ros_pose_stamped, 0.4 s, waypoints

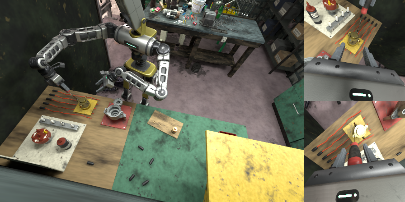R 565 -226 234, -12 19 -97, 9 98 18, 52. L 443 -59 217, 53 -58 -61, -74 -67 0, 56. Base. Camera 835 490 996, -52 -19 -83, -47 88 9
right_pose: {position: {x: 0.5652, y: -0.2261, z: 0.2341}, orientation: {x: -0.039, y: -0.993, z: -0.093, w: 0.065}}
right_gripper: {position: 0.0517}
left_pose: {position: {x: 0.4432, y: -0.0595, z: 0.2165}, orientation: {x: 0.821, y: -0.363, z: 0.403, w: 0.177}}
left_gripper: {position: 0.0555}
base: {forward: 0.0000, left: 0.0000, turn_left: 0.000}

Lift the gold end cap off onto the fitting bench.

right_pose: {position: {x: 0.5674, y: -0.2265, z: 0.2337}, orientation: {x: -0.040, y: -0.993, z: -0.092, w: 0.067}}
left_pose: {position: {x: 0.4427, y: -0.0594, z: 0.2166}, orientation: {x: 0.821, y: -0.362, z: 0.405, w: 0.176}}
